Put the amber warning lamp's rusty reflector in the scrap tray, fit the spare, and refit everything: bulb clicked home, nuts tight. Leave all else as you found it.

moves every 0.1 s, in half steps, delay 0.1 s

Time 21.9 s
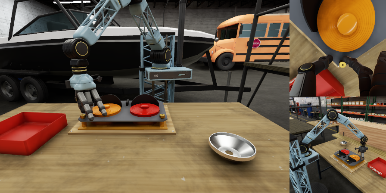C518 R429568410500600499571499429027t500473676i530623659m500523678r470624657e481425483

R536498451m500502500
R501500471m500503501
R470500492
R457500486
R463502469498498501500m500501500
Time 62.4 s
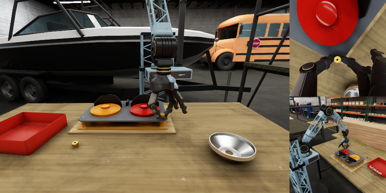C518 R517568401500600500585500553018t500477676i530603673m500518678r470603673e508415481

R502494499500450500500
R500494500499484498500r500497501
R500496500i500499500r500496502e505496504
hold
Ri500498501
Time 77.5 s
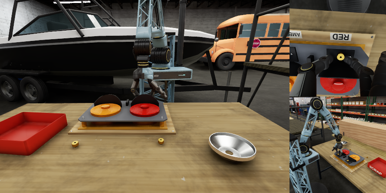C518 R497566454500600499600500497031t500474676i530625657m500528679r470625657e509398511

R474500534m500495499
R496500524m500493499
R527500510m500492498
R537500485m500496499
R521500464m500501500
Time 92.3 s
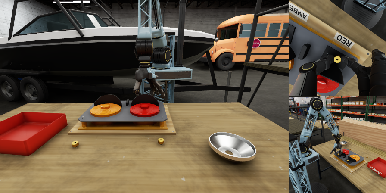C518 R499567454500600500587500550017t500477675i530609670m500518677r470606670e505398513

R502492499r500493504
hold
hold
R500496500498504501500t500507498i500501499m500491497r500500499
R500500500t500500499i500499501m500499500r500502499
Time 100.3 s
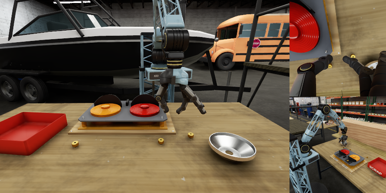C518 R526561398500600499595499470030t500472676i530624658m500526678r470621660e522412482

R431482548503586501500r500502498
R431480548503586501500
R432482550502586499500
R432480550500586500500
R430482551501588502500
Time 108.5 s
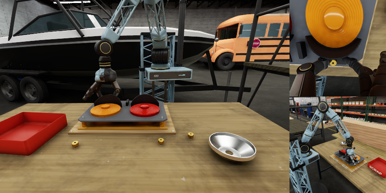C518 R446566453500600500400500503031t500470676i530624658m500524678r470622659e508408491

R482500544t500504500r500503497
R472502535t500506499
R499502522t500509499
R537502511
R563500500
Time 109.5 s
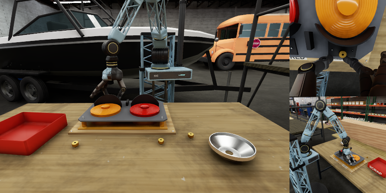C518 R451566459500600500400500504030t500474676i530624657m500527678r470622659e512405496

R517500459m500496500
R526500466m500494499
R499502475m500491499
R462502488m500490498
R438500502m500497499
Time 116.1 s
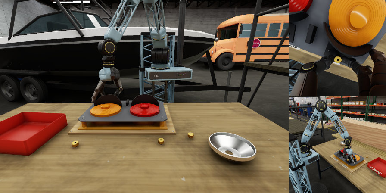C518 R449566456500600500406500466018t500478675i530600673m500520677r470603674e507405497

hold
R500480500
R498458501
R489438502
R475436501500498500500
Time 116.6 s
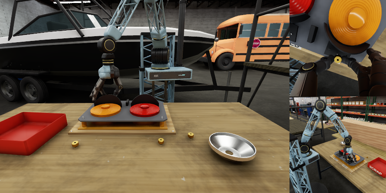C518 R448562456500600500406500467018t500478675i530596676m500520677r470608670e509403499

R442464500500494500500
R415502502502492499500
R403528502502492499500
R403534502500492500500
R404534504498492501500
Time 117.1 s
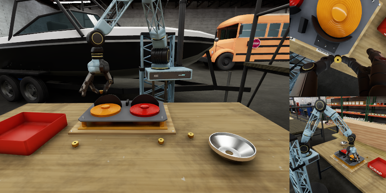C518 R432556456500600501407501462018t500478675i530596676m500520677r470608670e502405499

R406540503498492501500
R409548503500494500500
R415554502501494502500
R422558502499494503500
R431560502498494501500
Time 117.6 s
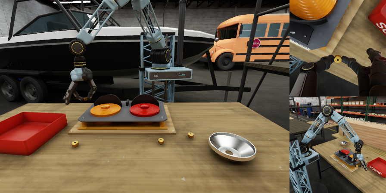C518 R408567457501600501410501456018t500478675i530596676m500520677r470608670e483418491

R448554503498496501500
R466546502
R484536500499498503500
R494528501
R499516498
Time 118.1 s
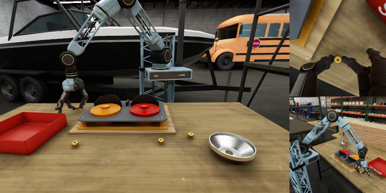C518 R395581457501600501412501453018t500478675i530596676m500520677r470608670e470429487

R502506499
R502500499498500501500
hold
Rt500509497i500499500m500486495
R500500500500498500500t500503499m500495499
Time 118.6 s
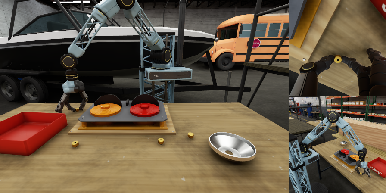C518 R395583457500600500412500452018t500479675i530596676m500520677r470608670e469430487

R500500500500496500500t500499500i500501500m500501500
R500500500500496500500i500501500
R500500500500496500500t500499500m500500499
R501500502500496500500t500499500m500500499
R501498502500496500500t500496500m500502499
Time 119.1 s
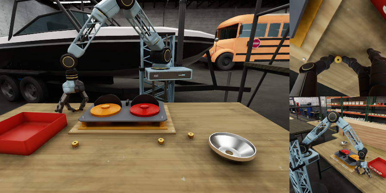C518 R395583457500600500414500450022t500477675i530596676m500523678r470608670e469430487

R500488500t500491500i500509495m500506500r500506496
R500476500500498500500t500487500i500517490m500511500r500507495
R504460500t500487500i500521487m500512501
R516450500500494500500t500487501i500516489m500513501r500511491
R539438495500486500500t500489501i500513490m500510501
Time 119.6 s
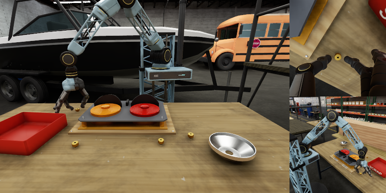C518 R395578457500600500415500448042t500467675i530610668m500532677r470613667e471427489

R562434491501478502500t500493500i500509493r500509492
R577434489499472503500t500496500r500508493
R586438488498470501500r500508493
R589442489500468500500r500505496
R592448487500466500500r500504497
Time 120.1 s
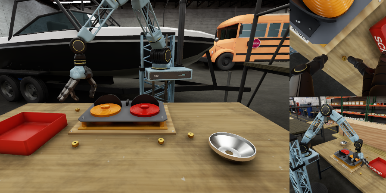C518 R412562455498600499427498432061t500457676i530624657m500541678r470621660e485412497

R597456486500466500500r500501499
R597462486500466500500i500500499
R599472487500464500500
R603484485499462498500i500501499
R603492485499462498500i500505496
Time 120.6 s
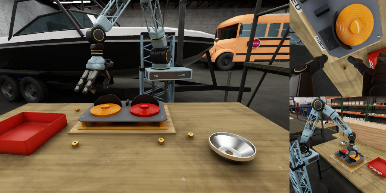C518 R437551451498600497453496412061t500457676i530622660m500541678r470623658e501401508

R606498486499462498500i500505496r500502498
R606502486500462500500i500503497
R601506486498464501500
R586524488499470498500
R565540491499478498500i500503497
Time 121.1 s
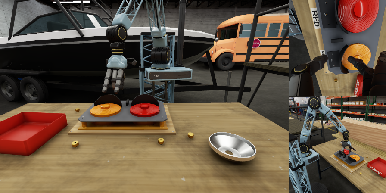C518 R465550447498600496486495401061t500457676i530623658m500541678r470623659e512396514

R534548494499488498500
R512546497
R501542502
R498540501
R498536501
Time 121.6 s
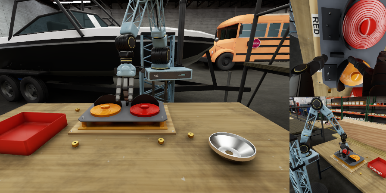C518 R474562446499600495497495400061t500457676i530623659m500541678r470623659e510399508

R500530500
R500518500
R500506500
hold
hold
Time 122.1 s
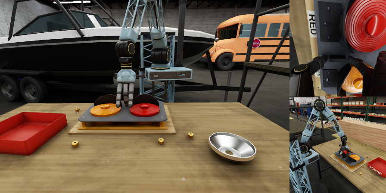C518 R474568446500600495497495400061t500456676i530623659m500541678r470623659e507402503

Rt500504500i500502498m500496500r500502498
Rt500507500m500493500
Rt500510500m500489500
Rt500503499m500495499
Rt500513497i500500499m500480495r500499500
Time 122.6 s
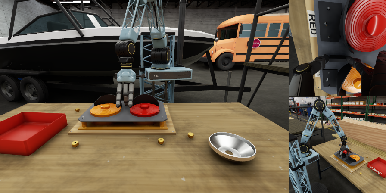C518 R474568446500600495497495400049t500462676i530622660m500535679r470622659e507402503

Rt500524492i500497502m500464486r500497503
R500500500t500533488i500494505m500453478r500494505
Ri500494505r500493505
Rt500533488i500495503m500453478r500493505
Ri500496503r500493505
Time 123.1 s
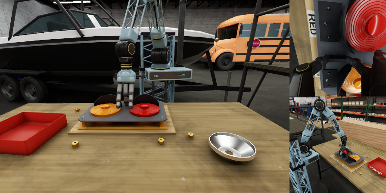C518 R474568446500600495497495400045t500464675i530613667m500533678r470614666e507402503

Ri500497502r500492505
Ri500494504
Ri500497502r500495503
Ri500497502r500495503
hold
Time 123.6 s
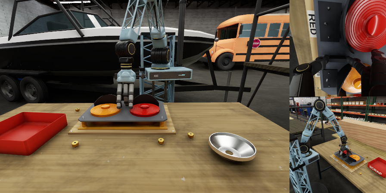C518 R474568446500600495497495400045t500464675i530607671m500533678r470605672e507402503

hold
R500496500
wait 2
R500490500
R500482500
R500476500
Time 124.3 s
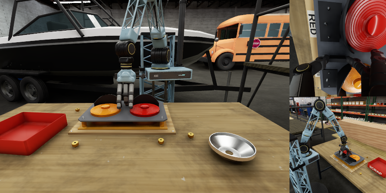C518 R474568446500600495497495400045t500464675i530606672m500533678r470602674e507401503

R500474500
R500474500
R500470500
R500476500
hold
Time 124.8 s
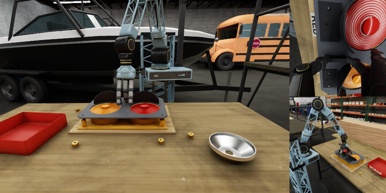C518 R474562446500600496497496400045t500464675i530606672m500533678r470602674e510399507

hold
hold
hold
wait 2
R501496502
hold
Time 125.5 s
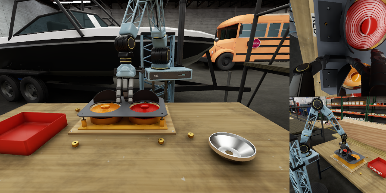C518 R474561446500600496497496400045t500464675i530606672m500533678r470602674e510399508

hold
R500494500496500500500
hold
R501486502
R500474500
R514464501
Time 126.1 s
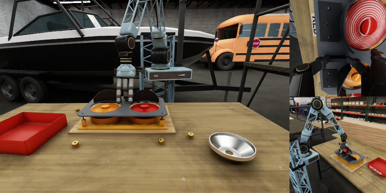C518 R474561446500600495497495400045t500464675i530606672m500533678r470602674e510398509

R539462500
R567470499
R585482498
R593492500
R596494501
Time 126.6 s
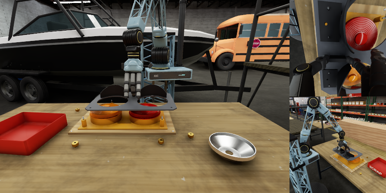C518 R486554446499600494497494400045t500464675i530606672m500533678r470602674e518395515

R598494500
R598494500
R598496500
R598496500
R598494500
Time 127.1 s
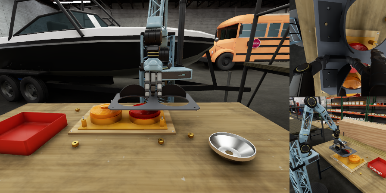C518 R512554446499600494497494400045t500464675i530606672m500533678r470602674e527393518

R598494500
R596496501
R598496500
R598496500
R596494501
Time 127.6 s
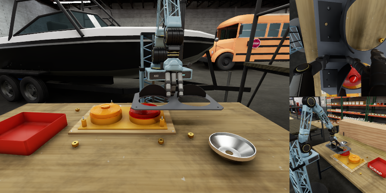C518 R538555445499600495497495400045t500464675i530606672m500533678r470602674e536393519

R595496499498498497500
R597496498
R598500500
R596506501497500499500
R593516500
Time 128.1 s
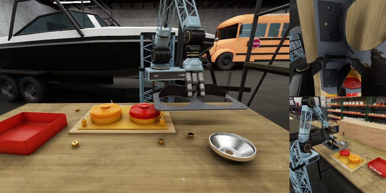C518 R564555445500600495497495400045t500465675i530606672m500533678r470602674e544394516

R589528500
R583540502
R576552499
R567556499
R556554499
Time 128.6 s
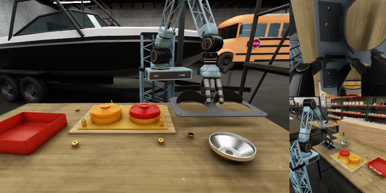C518 R587565445499600494497494400045t500465675i530606672m500533678r470602674e558400507

R542546500
R526538501
R512532500
R503526501
R500518500
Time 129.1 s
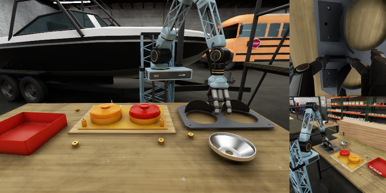C518 R597579445499600494497494400045t500465675i530606672m500533678r470602674e569408497

hold
hold
hold
hold
R498502501502498499500t500524493m500462485r500499500
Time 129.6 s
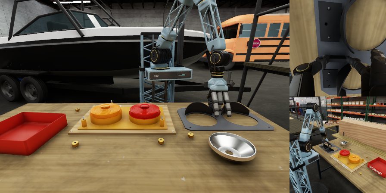C518 R597581444499600494497494400045t500465675i530606672m500533678r470602674e570410496

R498502501502496499500t500508498m500486497
R498500501500496500500t500499500m500500501r500501500
R499502503498494501500m500501500r500501500
R499502503500494500500t500499500
R498502501500494500500m500500499
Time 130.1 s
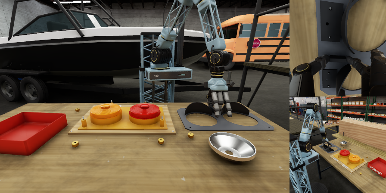C518 R597581445500600494501494400049t500463675i530606672m500536678r470602674e570410495

R500502500500494500500t500497500m500501500
R500500500t500492500i500506496m500506500r500508495
R500488500t500490501i500510493m500507500r500512492
R498474501500498500500t500490501i500513490r500512492
R498462501t500497501i500511491m500502500r500512491
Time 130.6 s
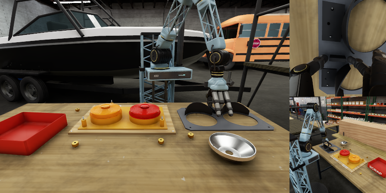C518 R597580444500600494504494400062t500456675i530612667m500541678r470609669e569409495

R497454499i500509492r500512491
R489438497t500502500i500507494r500510492
R475428497r500507494
R439444492500496500500
R407468486501494502500
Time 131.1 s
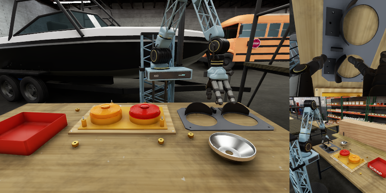C518 R593565444500600494505494400064t500455676i530624657m500542678r470623658e561402505

R390486484503494501500
R389490485503494501500
R387492484
R387494484501496502500
R389494485501494502500
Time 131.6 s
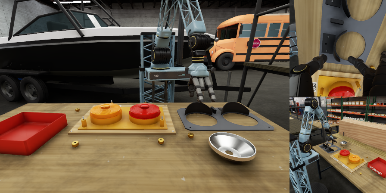C518 R564561440501600495510495401064t500455676i530625657m500542678r470624657e545397508

R389494485501494502500
R389492483501494502500
R389492483501494502500
R389492485501494502500
R389494485501494502500
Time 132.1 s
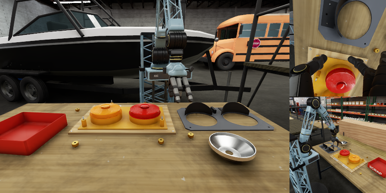C518 R535559436501600496516496401064t500455676i530624657m500542678r470624657e532397508

R390494484500494500500
R390494484501496502500
R389494485501496502500
R389496485501494502500
R387498484501494502500
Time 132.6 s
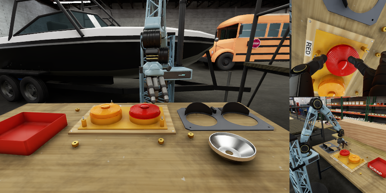C518 R505557432501600497521497402064t500455676i530624657m500542678r470624657e520398506

R387500484501494502500
R389500485501494502500
R390498487
R389498485499496503500
R390498484499494503500
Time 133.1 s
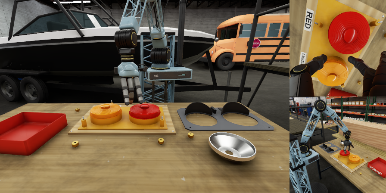C518 R475557428501600498526498403064t500455676i530624657m500542678r470624657e506402502

R392498483501494502500
R398498486501494502500
R417500489
R439500492498498501500
R467498496500498500500
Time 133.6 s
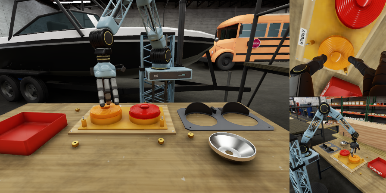C518 R449557425501600499531499405064t500455676i530624657m500542678r470624657e494408498

hold
hold
hold
Rm500501500
Rt500489501i500499500m500512501
Rt500462500i500498502m500536500r500498502
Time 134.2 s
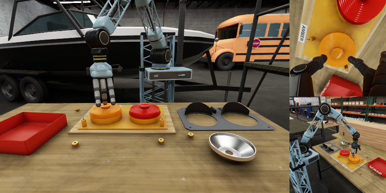C518 R447557424501600499531499405064t500455676i530624657m500542678r470624657e491409498

Rt500440489i500496502m500554494r500496502
Rt500439482i500496502m500554487r500494503
Rt500455480i500496501m500538485
Rm500527485
Rt500487491
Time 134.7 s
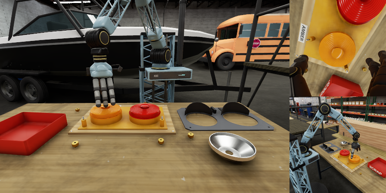C518 R447557424501600499531499405152t500393665i530619660m500603670r470618661e491409498

Rt500495496
R500504500t500513511i500478515m500481513r500478515
R503520501t500519514i500479514
R505536501i500480513
R505546501498500501500t500512508i500491505
